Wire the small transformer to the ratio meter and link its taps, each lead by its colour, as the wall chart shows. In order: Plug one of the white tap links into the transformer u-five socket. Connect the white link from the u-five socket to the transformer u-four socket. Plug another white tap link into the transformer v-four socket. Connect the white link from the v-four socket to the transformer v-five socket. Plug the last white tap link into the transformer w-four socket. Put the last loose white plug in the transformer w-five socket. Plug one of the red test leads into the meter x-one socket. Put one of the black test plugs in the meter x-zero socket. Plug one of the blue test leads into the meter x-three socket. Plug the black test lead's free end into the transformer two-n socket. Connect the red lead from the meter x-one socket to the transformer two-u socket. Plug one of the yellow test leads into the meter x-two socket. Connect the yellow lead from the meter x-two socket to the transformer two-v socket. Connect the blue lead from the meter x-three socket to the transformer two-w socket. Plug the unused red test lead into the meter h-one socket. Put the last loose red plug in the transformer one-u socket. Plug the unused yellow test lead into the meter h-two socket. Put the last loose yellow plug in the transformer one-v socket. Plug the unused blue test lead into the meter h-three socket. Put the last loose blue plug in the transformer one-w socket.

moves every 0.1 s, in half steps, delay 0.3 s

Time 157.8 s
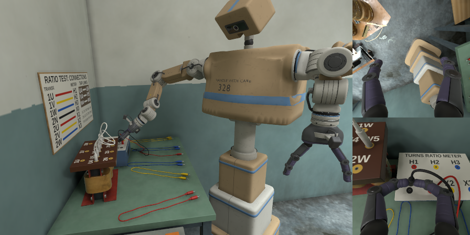C513 R414594516423563491489500599007t500488630i500511631e473511570 L598573377500600500404500528126t500575646i500426647e641478357

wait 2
R504498501
R507500500501500503500
R513502499501500506500
R513502499501500506500
R512502501501500506500
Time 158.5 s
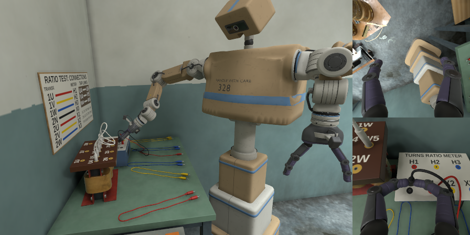C513 R414594516423563491489500599007t500488630i500511631e473511570 L598573377500600500404500528126t500575646i500426647e641478357

R513504499501500506500
R510504500501500506500
R504506501
R503508499
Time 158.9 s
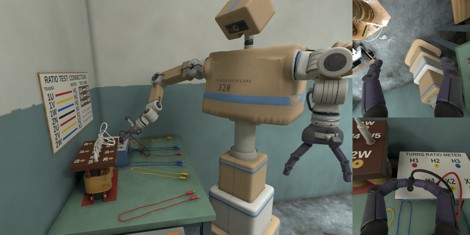C513 R416595516421561492489499599007t500488630i500511631e474514569 L598573377500600500404500528126t500575646i500426647e641478357

R503508499
R502508501
R502508501
R503508499
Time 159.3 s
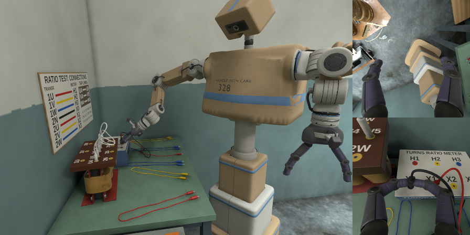C513 R417597516420559492489499599007t500488630i500511631e474517568 L598573377500600500404500528126t500575646i500426647e641478357

R504508501
R504508501
R503510499t500510494i500484490
R503512499t500511493i500481488
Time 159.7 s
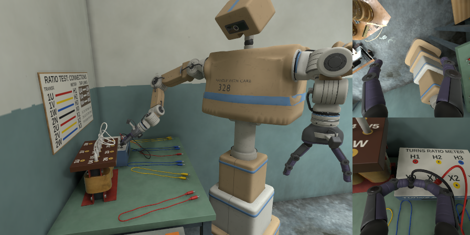C513 R417600516420559492489498599007t500488630i500511631e474518567 L598573377500600500404500528126t500575646i500426647e641478357

R503512499t500513492i500479486
R504516501t500515490i500476483
R504518501t500516489i500474481
R504518501t500518488i500472479
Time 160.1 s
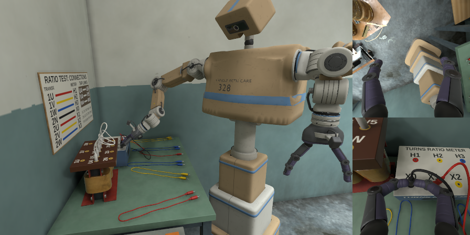C513 R417601516419559492489499599007t500488630i500512631e473520566 L598573377500600500404500528126t500575646i500426647e641478357

R504516501
R502498501500500500500
hold
hold
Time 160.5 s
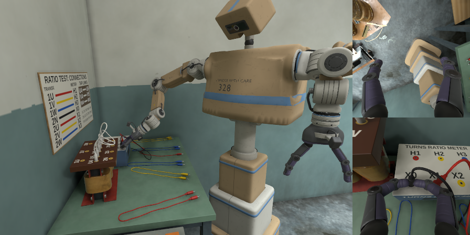C513 R417603516419558492489499599007t500488630i500512631e473521565 L598573377500600501404500528126t500575646i500426647e641478357

hold
hold
hold
Rt500514490i500476484
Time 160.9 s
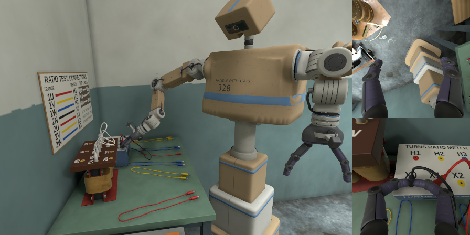C513 R417603516419559492489499599006t500489631i500512632e473521565 L598573377500600500404500528126t500575646i500426647e641478357

R501496503t500512491i500479486
Rt500514490i500477484
Rt500513491i500478485
Rt500514490i500477484
Rt500516489i500475482
Rt500516488i500474480
Rt500511492i500481487
Rt500500497i500496495
Rt500491500i500508498
Rt500490501i500510499
Rt500490502i500512501
R503496499t500497500i500505501
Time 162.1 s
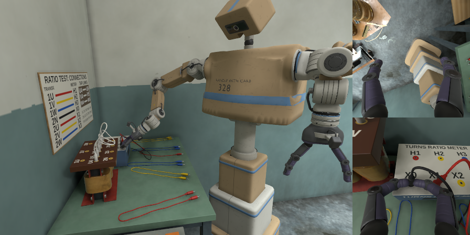C513 R417603516419559492489499599007t500488630i500511631e473521565 L598573377500600500404500528126t500575646i500426647e641478357

hold
Rt500502499
hold
hold
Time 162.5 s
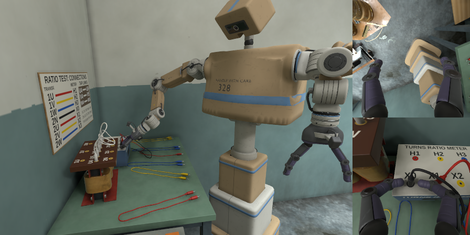C513 R417603516419558492489499599027t500477631i500521630e473521565 L598573377500600500404500528126t500575646i500426647e641478357

R507492500497502501500
R513488502496504499500e496492499
R523480501491506499500e494484501
R529470503488508499500e497480505
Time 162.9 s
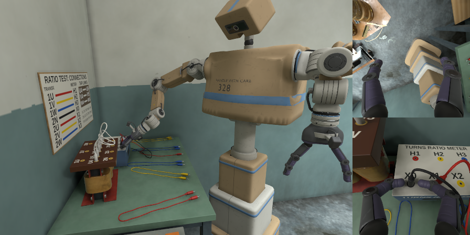C513 R417603516419558492489499599025t500479630i500521631e473521565 L598573377500600500404500528126t500575646i500426647e641478357

R535460505484512499500e497474508
R537452506481514499500e492472502
R535446519478516500500e492462504
R532440539477520499500e500454517
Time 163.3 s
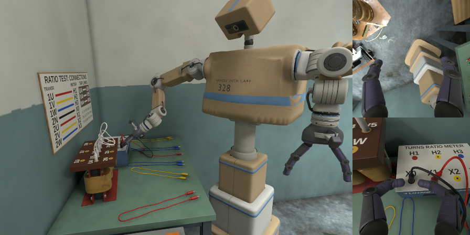C513 R420599516419559492493505600025t500479630i500521631e473517566 L598573377500600500404500528126t500575646i500426647e641478357

R526440564478522497500e521448544
R519444586482522498500e550438568
R510452602486520500500e562428569
R502462610490518500500e564424559
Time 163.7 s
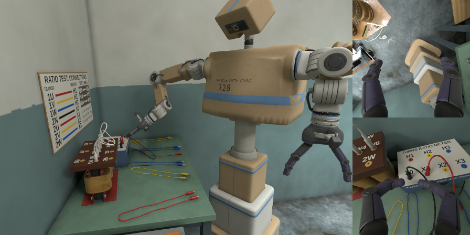C513 R428588521420559492506520598025t500479630i500521631e472509568 L598573377500600500404500528126t500575646i500426647e641478357

R494474615493518500500
R491486612493518500500
R484496605488520499500
R477508591481520499500
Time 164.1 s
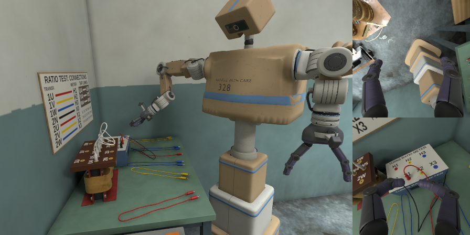C513 R430579541420559498520530593025t500479630i500521631e484494582 L598573378500600500404500528126t500575646i500426647e641478357

R468518575472520495500
R461524556464522492500
R457526541459524489500
R454526532457524488500
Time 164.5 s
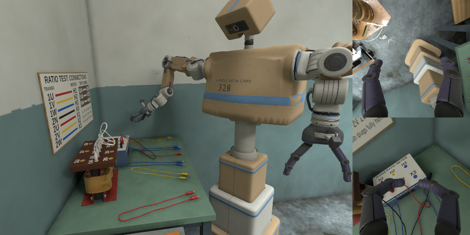C513 R425578563420560504533539586025t500479630i500521631e491486586 L598573377500600500404500528126t500575646i500426647e641479357

R454524529457526485500
R457522524458528483500
R458518522461530483500
R459514521464530482500
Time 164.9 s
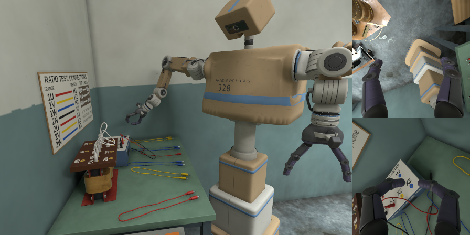C513 R416585573425566498549558565025t500479630i500521631e490487586 L598573377500600500404500528126t500575646i500426647e641479357

R461512517464532482500
R465512515465534481500
R468512512466534482500
R472514510469534481500
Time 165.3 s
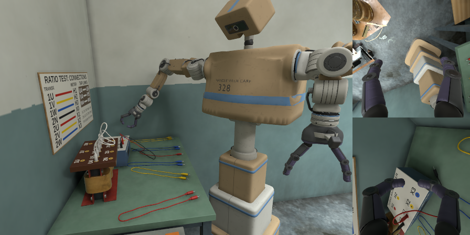C513 R406590578433574493568565534025t500479630i500521631e486492584 L598573377500600500404500528126t500575646i500426647e641479357

R478514507474530482500
R485512504480526484500
R492508504488518489500
R496504502493510495500
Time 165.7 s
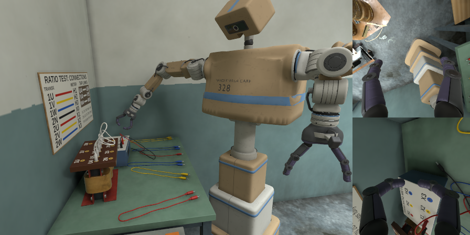C513 R399594580441580489581559500025t500479630i500521631e481498579 L598573377500600500404500528126t500575646i500426647e641479357

hold
R503498499500502500500
hold
hold
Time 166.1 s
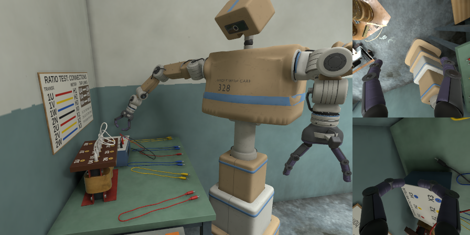C513 R396597581447584487584551482025t500479630i500521631e477502575 L598573377500600500404500528126t500575646i500426647e641479357

R503498499 L503500499
R503508499e498514496 L502510501e505540493
R502524501e496528495 L502528501e510584490
R503540499e495542494 L504542501e510604490
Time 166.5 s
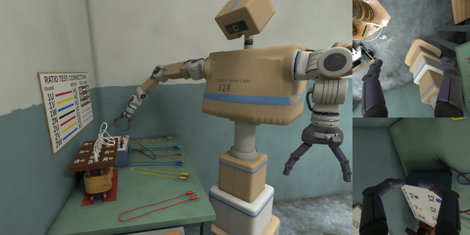C513 R396597581447584488584551481025t500479630i500521631e477502575 L598573377500600500404500528126t500575646i500426647e641479357

R503544499e495548494 L504546498e505592493
R503540499e496546495 L503544499e499568497
R503532502e498538499 L503536499e498546499
R502518501e502526504 L502520501e500528500
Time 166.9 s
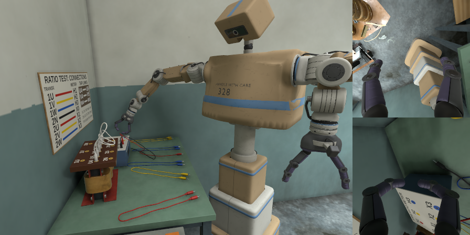C513 R396604581447584488584551481025t500479630i500521631e476507574 L598580377500600501404500528126t500575646i500426647e643493356

Re502514504
hold
L503498499
hold
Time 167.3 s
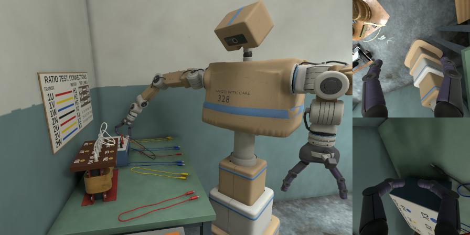C513 R396611581447584488584551481025t500479630i500521631e476515574 L598586378500600500404500528126t500575646i500426647e643504355

hold
Rt500504500i500495500
hold
Rt500504500i500495500
Rt500503500i500495500
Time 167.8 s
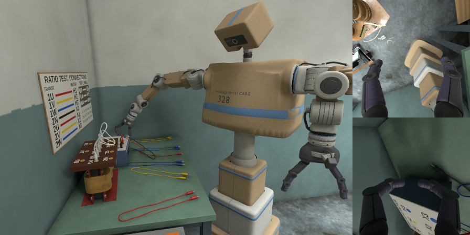C513 R396610581447584488584551481025t500479630i500521631e476515575 L598586377500600500404500528126t500575646i500426647e643504355

Rt500503500i500495500
Rt500503500i500495500
Rt500503500
Rt500504500
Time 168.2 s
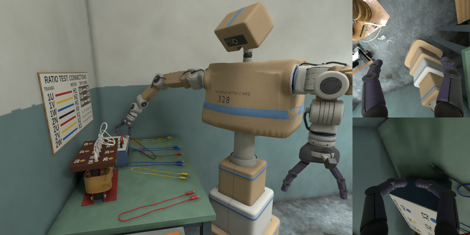C513 R396610581447584488584551481015t500484630i500515631e476515575 L598586377500600500404500528126t500575646i500426647e643504355

Rt500502499i500496498
Rt500502500i500499500
Rt500502498i500495498
Rt500501500i500501501
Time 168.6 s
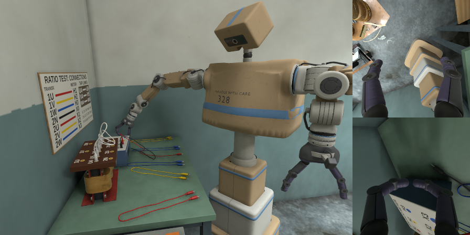C513 R396610581447584488584551481006t500488630i500510631e476515575 L598586377500600500404500528126t500575646i500426647e643504355

R503500499497504501500
R497510501493512503500
R492524502490524508500
R489534502485536511500
R489540502484540513500
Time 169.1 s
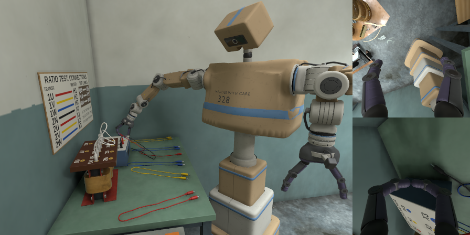C513 R396611581447584488584551480002t500490630i500509630e476515575 L598586377500600500404500528126t500575646i500426647e643504355

R489540502485538511500
R493536500490528508500
R498532499495514504500
R501528498
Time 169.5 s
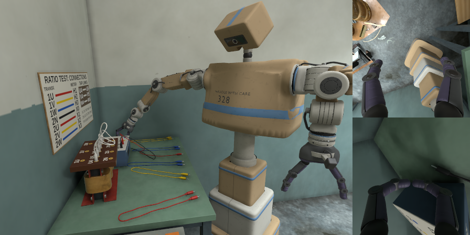C513 R393618582439579493574552457003t500490630i500510631e473522570 L598586377500600500404500528126t500575646i500426647e643504355

R503524499
R504516498
R504508498
R501502498
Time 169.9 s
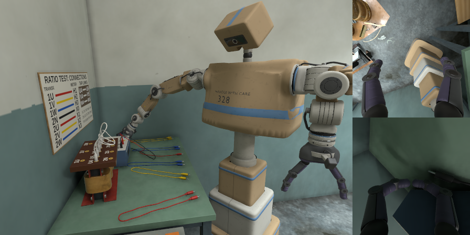C513 R392625582436577497566552446003t500490630i500510631e473531566 L598586377500600500404500528126t500575646i500426647e643504355

R501500498499502502500
R508498503
R513498509497504501500
R523498516494510498500
